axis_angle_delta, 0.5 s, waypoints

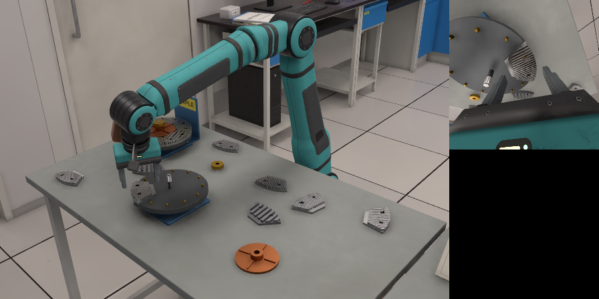R 696 -208 90, -17 -21 -96, 78 -63 0, 75. Camera 1467 632 753, -72 -52 -46, -57 82 -4

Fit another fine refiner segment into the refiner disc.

position: 0.0 -9.4 2.3; rotation: -0.63 0.38 0.68 19.1; gripper: 7.8
